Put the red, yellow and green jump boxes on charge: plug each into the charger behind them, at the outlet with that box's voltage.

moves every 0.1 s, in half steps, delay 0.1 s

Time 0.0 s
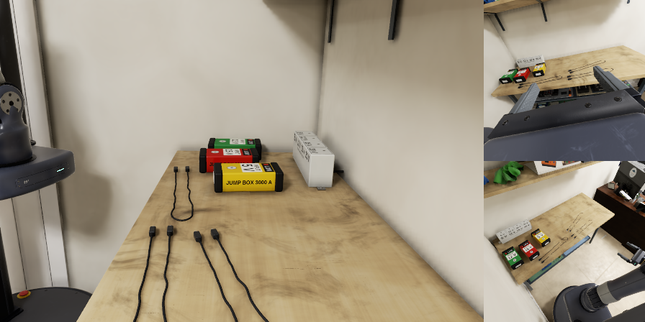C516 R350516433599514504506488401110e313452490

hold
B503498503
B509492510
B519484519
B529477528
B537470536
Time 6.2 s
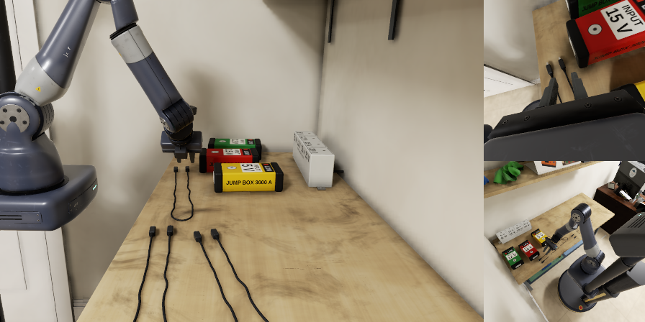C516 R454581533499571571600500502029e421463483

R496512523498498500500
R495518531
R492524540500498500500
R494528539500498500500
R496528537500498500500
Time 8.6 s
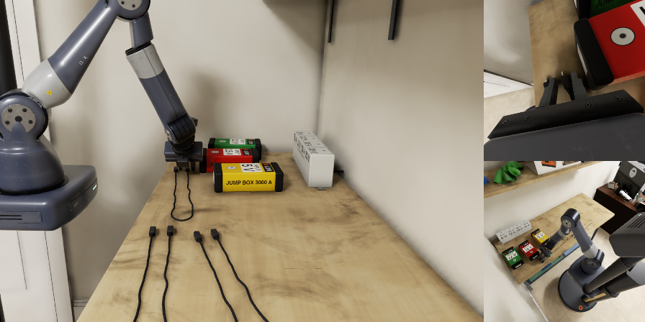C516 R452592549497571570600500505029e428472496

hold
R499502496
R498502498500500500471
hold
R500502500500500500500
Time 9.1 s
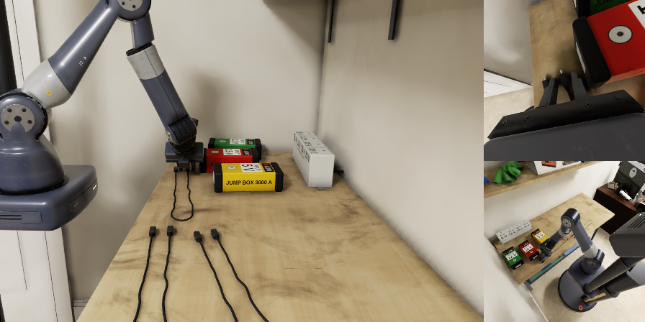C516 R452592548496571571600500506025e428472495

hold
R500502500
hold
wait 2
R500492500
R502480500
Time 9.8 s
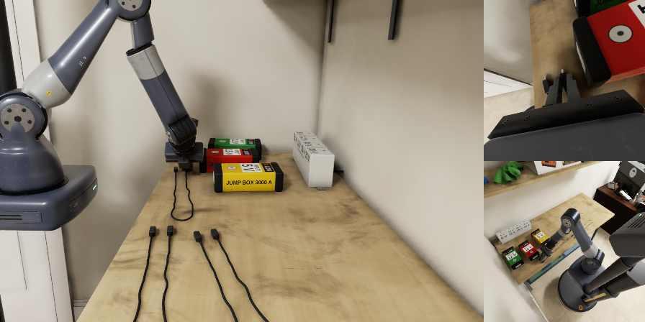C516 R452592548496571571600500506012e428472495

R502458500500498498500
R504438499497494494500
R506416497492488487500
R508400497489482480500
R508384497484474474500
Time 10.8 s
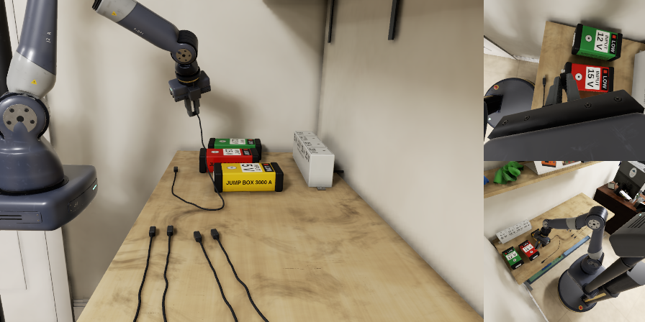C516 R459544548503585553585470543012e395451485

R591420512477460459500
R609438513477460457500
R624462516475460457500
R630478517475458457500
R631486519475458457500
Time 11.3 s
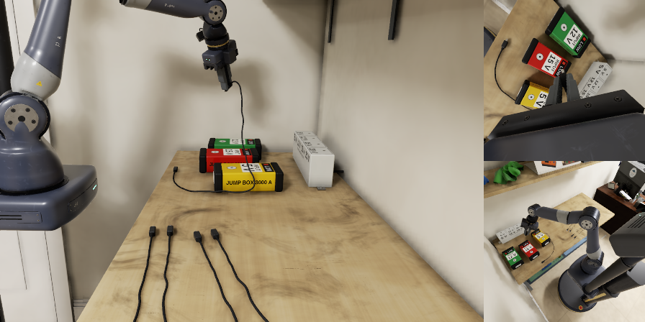C516 R487526552519591537548458577012e402454490

R633488519475458456500
R633490521477460455500
R631492521477460457500
R631500521477460459500
R629514522477462461500
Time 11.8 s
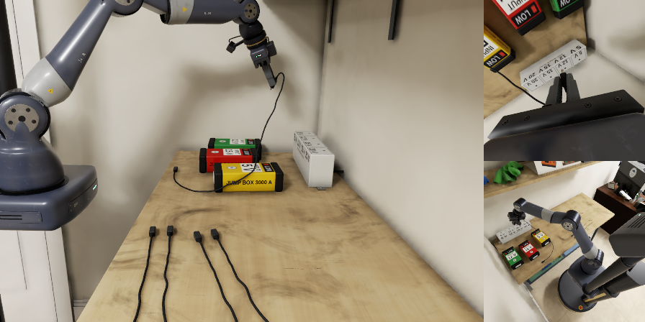C516 R523524558542586528499470595012e422469500

R619536521480466463500
R608558519482468464500
R585576514485470470500
R562588510486474474500
R537582506489480480500
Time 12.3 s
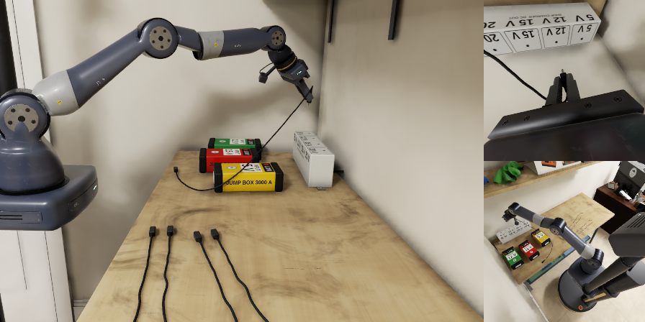C516 R551538564558576529464492593012e441493508

R521566505493486485500
R510544500
R504530499500498498500
R500522498
R498524498
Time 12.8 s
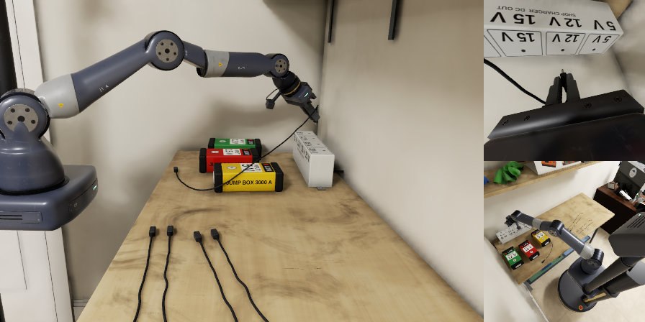C516 R556552565563571531456500590012e444500509

R498522498
R498516498
R498510498
R498508498
R498504498
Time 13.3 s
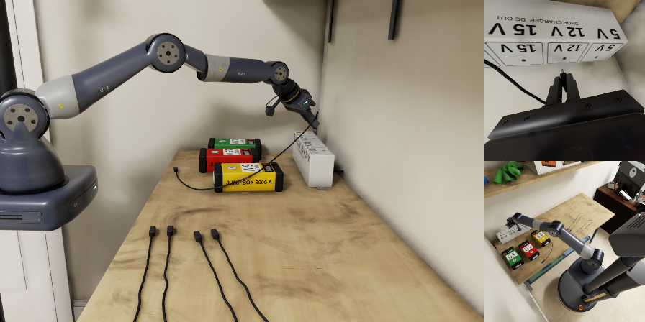C516 R556557565563572531456500590012e445502509

R498502498
hold
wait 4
R497496496
hold
R497496496
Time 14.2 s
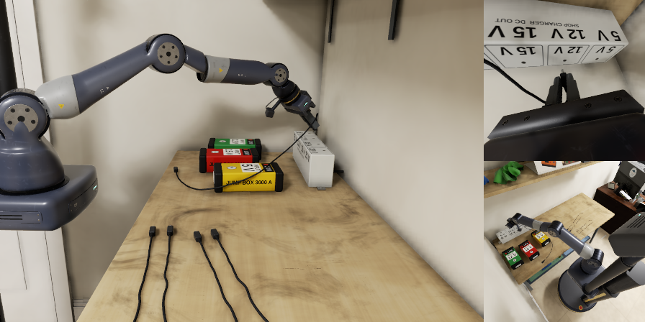C516 R556558565563572531456500590012e445502509

hold
hold
R499504504
R498510511
R498514512
R497512509
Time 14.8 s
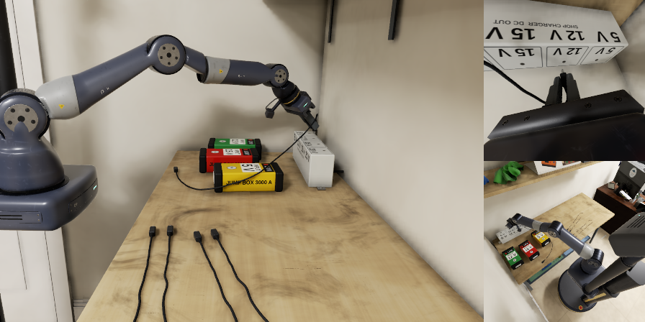C516 R556559566563572531456500590012e445503510

R498512502
R498508498
R498506498
R498508498
R498514498
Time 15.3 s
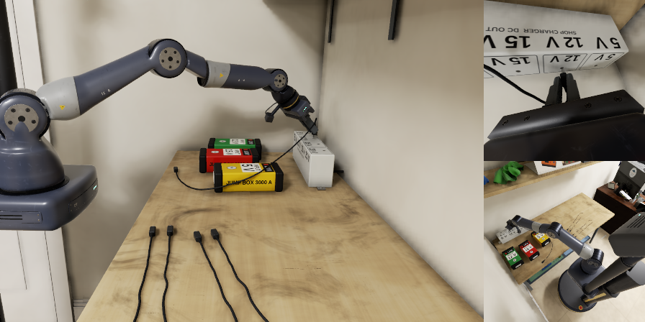C516 R556562568563572531456500590012e445505511

R498518498
R498522498
R498526498
R498528498
R498524498
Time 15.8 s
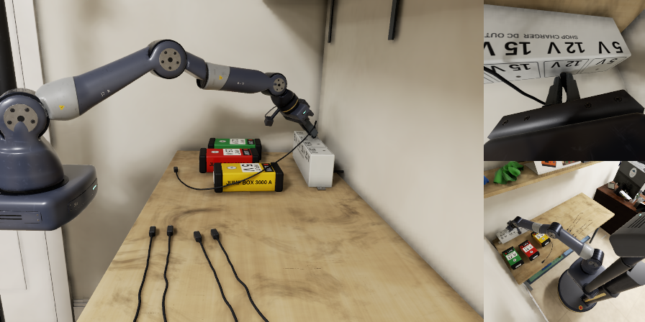C516 R556565567564571531456500590012e446506511

R498526498
hold
hold
R498510498
R495496497
R495494497
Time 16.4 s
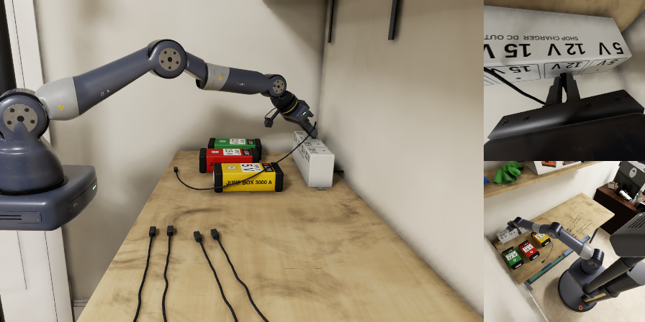C516 R556565567564570531456500590012e446506511

hold
hold
R495494497500500500517
R495496497
hold
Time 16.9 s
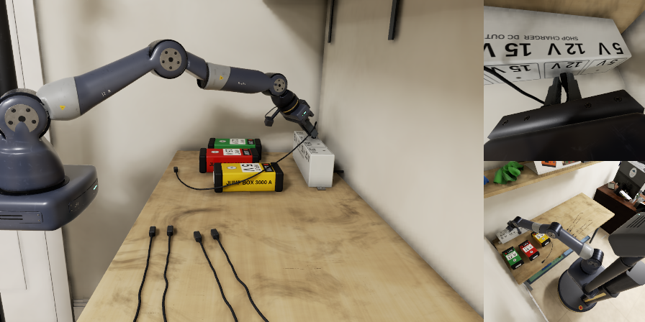C516 R556565567563571531456500590020e446506511

R498500498
hold
hold
hold
R493492495
R485482492
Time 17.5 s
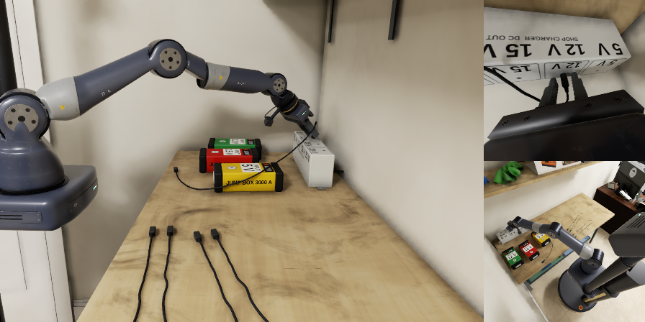C516 R555565567563572531456500590029e446505511

R471466486
R458458480503502504500
R439446473512508510500
R418444467520514521500
R397456462528522534500
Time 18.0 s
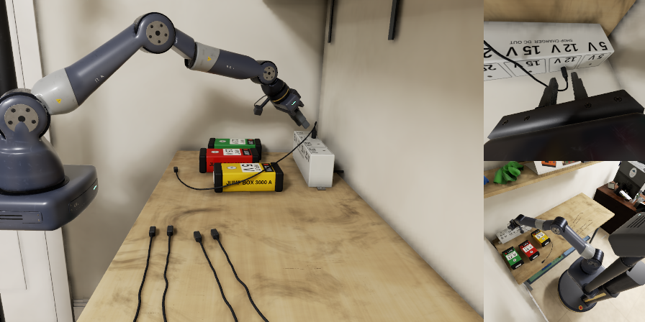C516 R544555562560573532460493591029e439490507

R382482462531528544500
R377504465532532549500
R377518467530532550500
R379526467529532552500
R381528467529534552500
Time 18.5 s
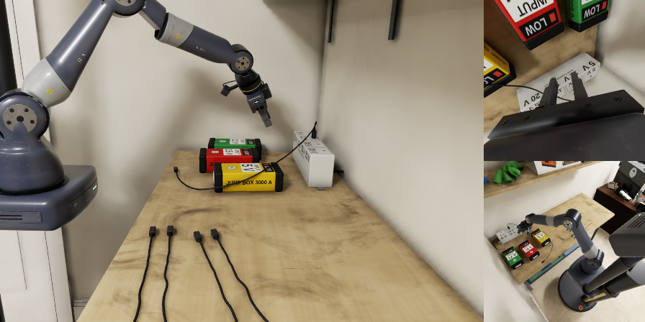C516 R513554553538583541496457590029e424469498

R383530468527536552500
R386530470525536553500
R388530472523536553500
R394530471521536551500
R396532472519538552500
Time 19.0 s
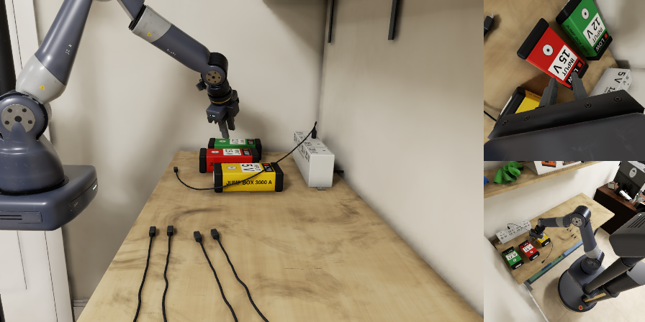C516 R483562544513585552547449572029e415461490

R399534474519538552500
R405534475517538552500
R409534476515538552500
R419534477512536549500
R428536479509534545500
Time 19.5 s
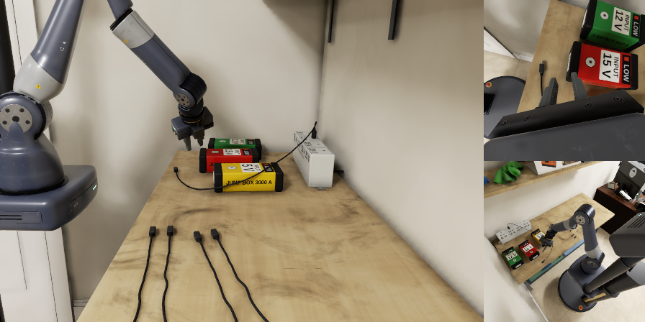C516 R457571537495577563588474540029e413459486

R445532485508528537500
R458526489505520530500
R472518492503514520500
R483510495502508512500
R491506497501504506500
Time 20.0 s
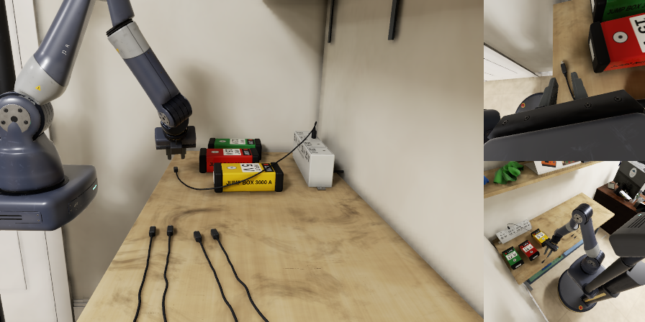C516 R446579534488571569598498519029e417461484

R498504498
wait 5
R500500500
hold
hold
hold
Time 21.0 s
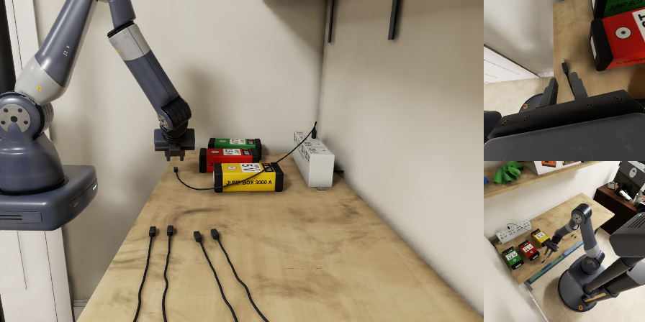C516 R445580534487571569598500518029e419462484

R498502500
R499506504
R498510512500498500500
R499516518500496500500
R498522525502496500500
R495526529502494500500
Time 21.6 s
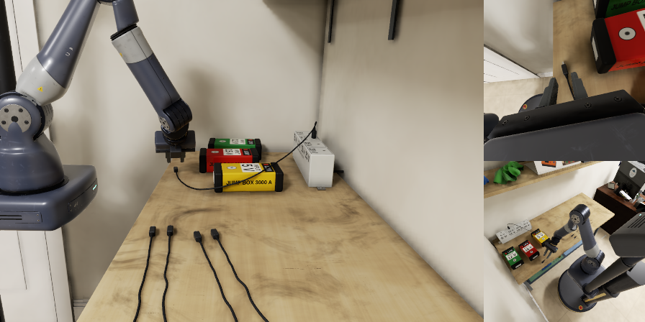C516 R445582537486571569598500520029e421464487

R493528532
R493530530500496500500
R493528521
R494524515
R497516507
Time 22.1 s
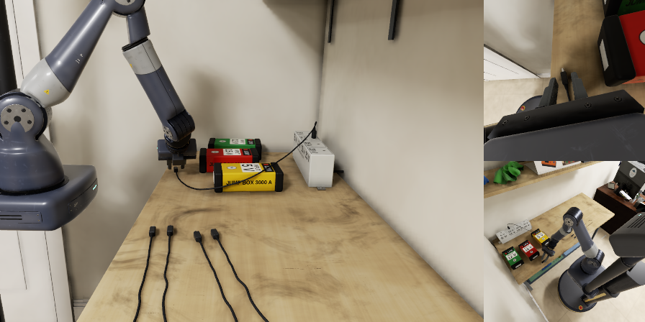C516 R444590545483571569597500524029e427470493

R499508504
hold
R498502500500500500471
hold
hold
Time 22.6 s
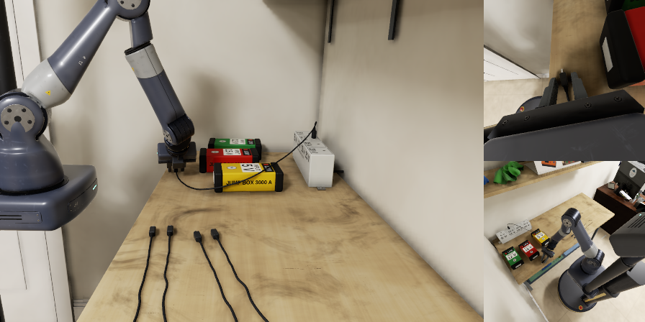C516 R444592546483571569597500523028e428471495

hold
hold
hold
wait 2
R498494500500500498500
R500482498500498498500
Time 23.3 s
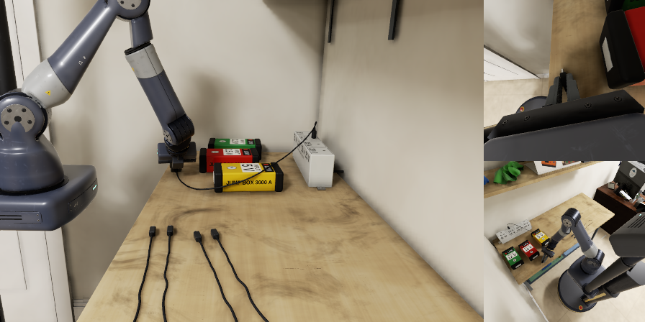C516 R444592546483571569597500523012e428471495

R505460493499496494500
R510438488496494487500
R515418481492486475500
R522402474488480463500
R531390467484480452500
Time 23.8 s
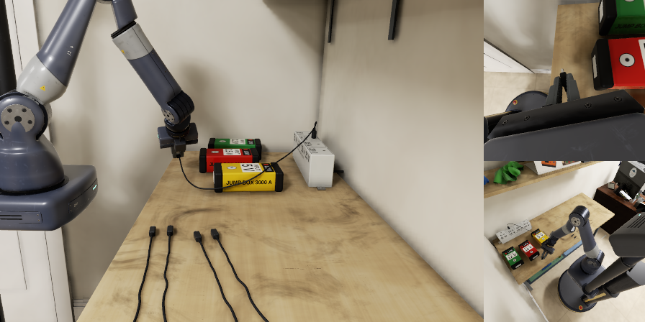C516 R446577543489576565594487531012e417462491

R538382459481480446500
R544384456479482445500
R548384458479484443500
R559384464479486445500
R571392474477488447500
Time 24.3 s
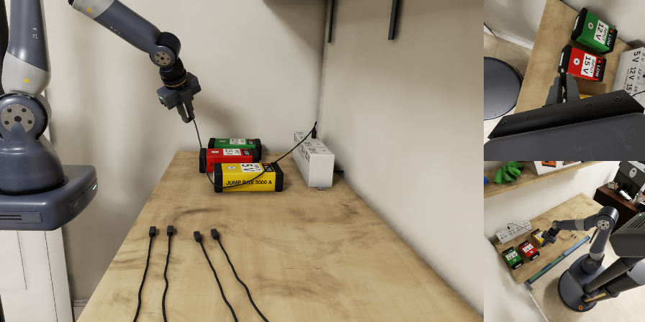C516 R458546533520584551571452552012e386448479

R590414495474488452500
R606438519473484458500
R612476543472482464500
R611506559471480468500
R605526572471480470500
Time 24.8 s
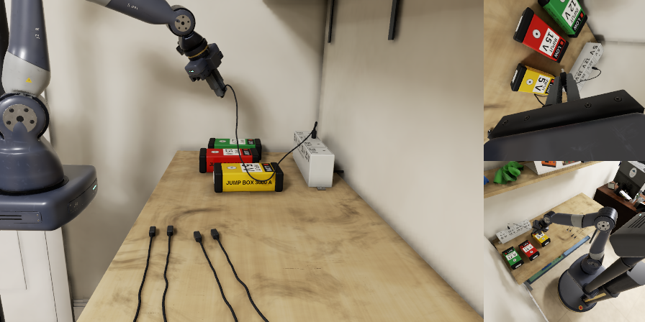C516 R484530537547581536540444573012e385448480

R596536578471478472500
R579544586472476474500
R558552596470472475500
R517556603470468475500
R476558603470464477500
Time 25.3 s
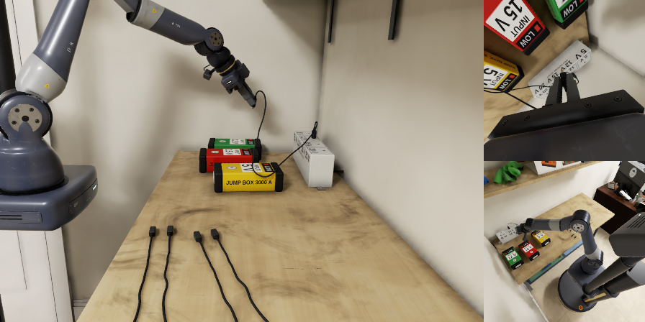C516 R505540561559576526509462592012e407459499

R440552595472460480500
R420550584471458482500
R417546572473458482500
R422546567475460484500
R438540555482470489500
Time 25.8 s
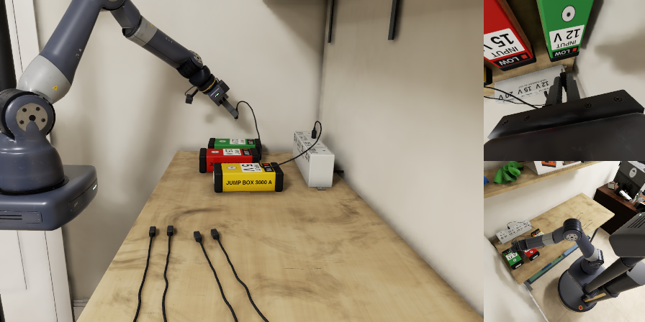C516 R488554585563572530468489594012e406465513

R452534542487478492500
R468524526491484495500
R480518513495490497500
R491520506
R498522500
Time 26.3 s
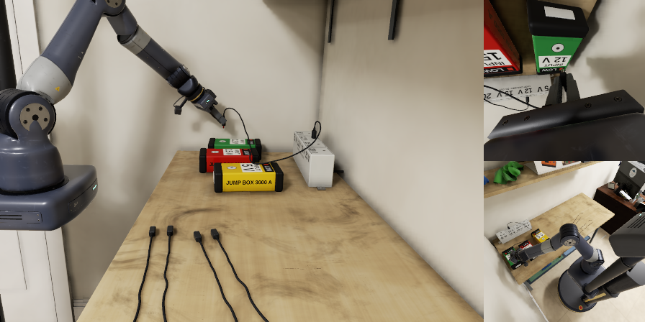C516 R478562593562571533453500588012e404468520

R499520496
R499516496
R500512498
R500508498
R500504498
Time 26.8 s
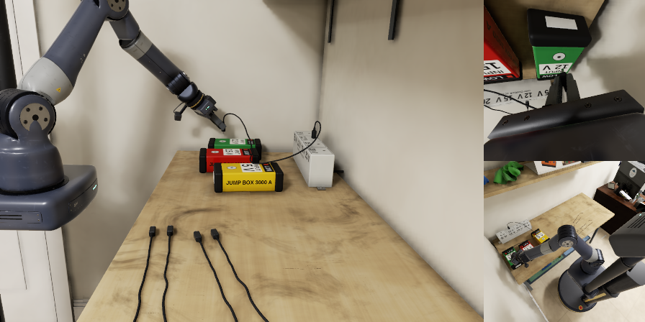C516 R478567593562571533453500588012e405470522

R500504498
hold
hold
hold
R495508497
R495518497
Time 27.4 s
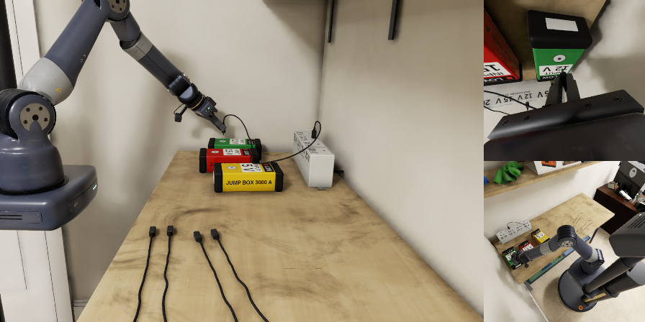C516 R478568593562571533453500588012e406471523

R495522497
R498520498
R498514498
R500512498
R500512498
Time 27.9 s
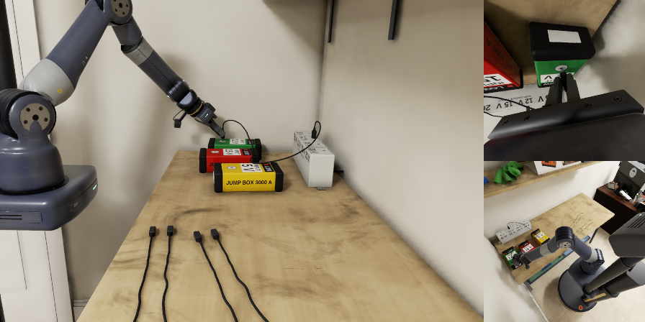C516 R477574593562571533453500588012e407473525

R500518500
R500520500
R500522500
R500524500
R500522500
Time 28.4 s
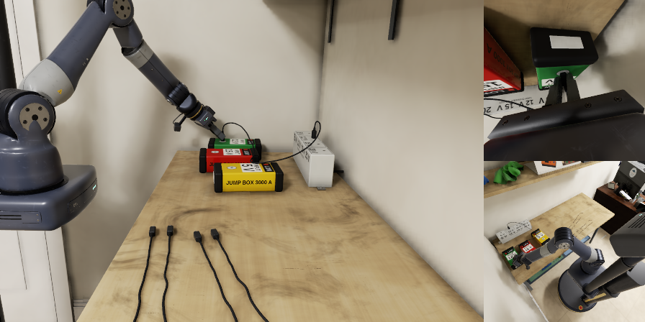C516 R477576593563570533453500588012e408474526

hold
hold
R498508498
R497498496
R497494496
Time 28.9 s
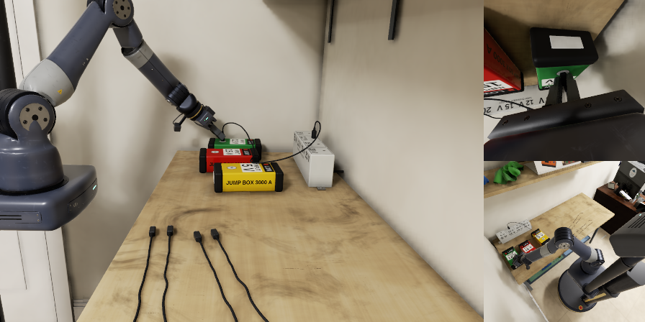C516 R477576593563570533453500588012e407474526

hold
hold
R496496499500500500517
hold
R497498496
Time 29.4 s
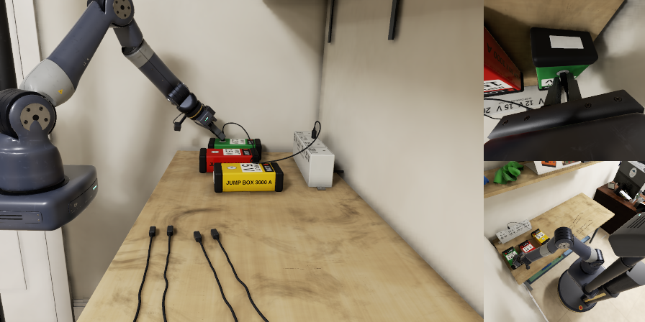C516 R477576593562571533453500588020e407474526

hold
R500500498
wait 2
R493492495
R486482490
R473468484
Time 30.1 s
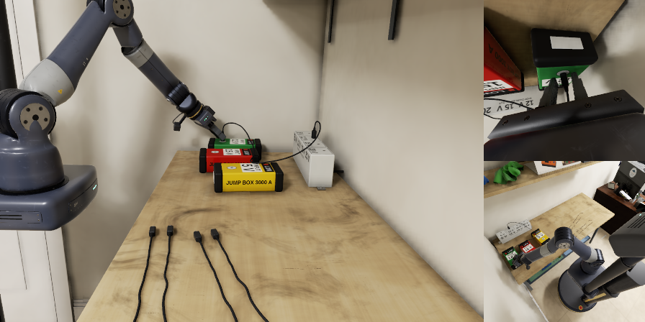C516 R477576593562571533453500588029e407473525

R461456474500502500500
R452442451498508500500
R456440426492516503500
R477460396487526508500
R502484372484534513500
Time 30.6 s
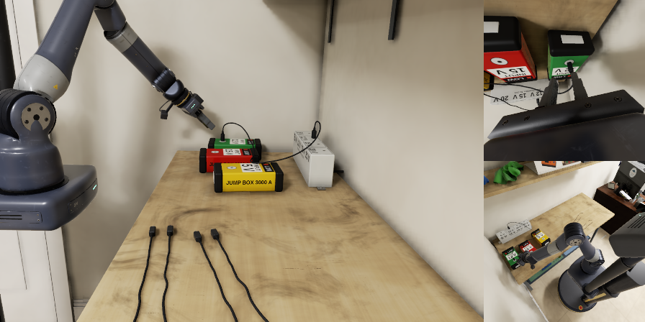C516 R467563582564572528458502591029e398462515

R516500362482540515500
R519506355481546519500
R517508355483548523500
R517510355486550525500
R515510358488550526500
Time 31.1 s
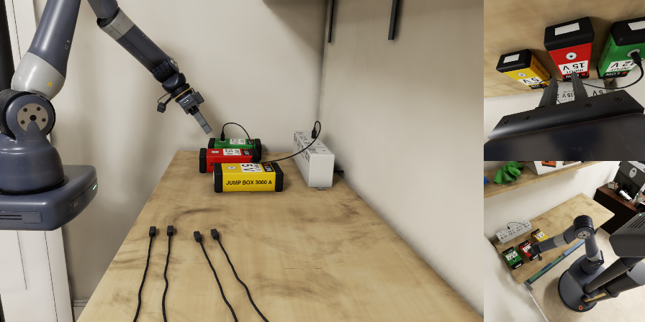C516 R470563547555583494493513599029e397457504

R514510360491552530500
R511510358495554533500
R510510363500554535500
R508508365503554534500
R509508369509554533500
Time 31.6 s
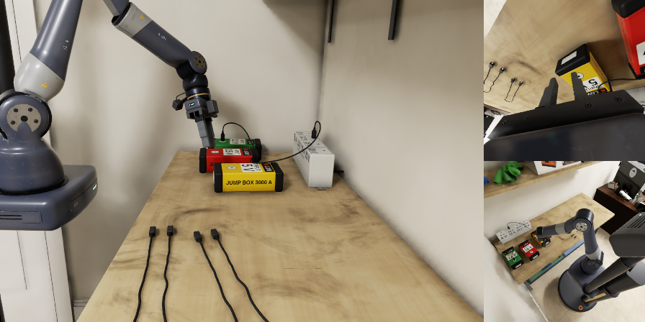C516 R474565510520593469534523591029e407457494

R509508371516554534500
R510508375519554531500
R511508379525552528500
R511506381530548525500
R513506380536546523500
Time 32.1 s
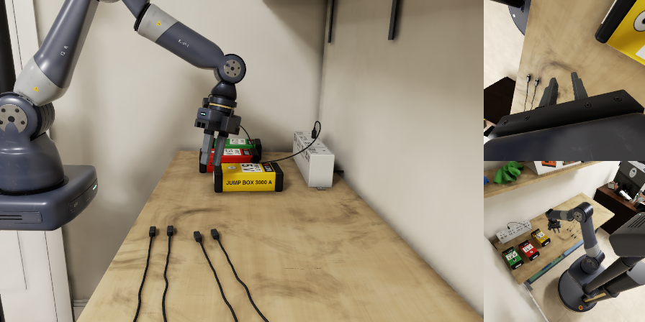C516 R478567476478597485567525570029e422463478

R514508384537544518500
R516512386540540512500
R518516388542536507500
R520524396543530501500
R519530406540524498500
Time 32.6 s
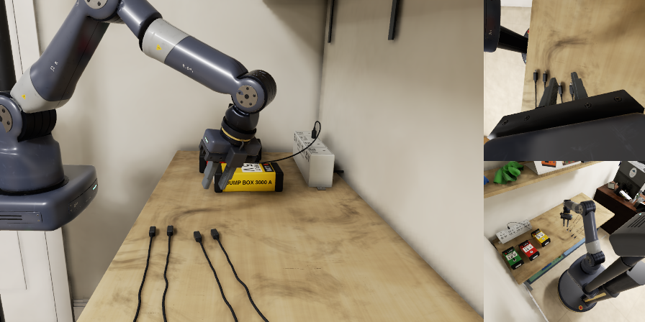C516 R483570445467589532587516547029e434477450

R514530423534516497500
R509530444526510496500
R506524465517508495500
R503514479510506496500
R501506492504502499500
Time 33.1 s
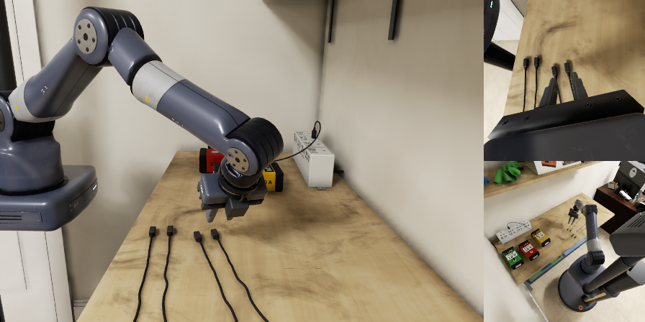C516 R488578426475576561593501536029e438496430

R500504500
hold
hold
hold
hold
hold
